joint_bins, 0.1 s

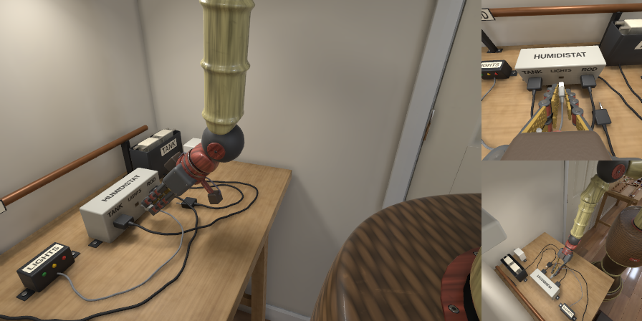R joints 63 42 37 91 -43 -39 7, 434 -519 66, 64 -31 -70, -42 -91 2, 14. Torso joints 417. Camera 244 62 470, -4 -89 -45, -100 5 -2

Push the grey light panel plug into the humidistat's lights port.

127 129 127 127 128 129 129 0 128
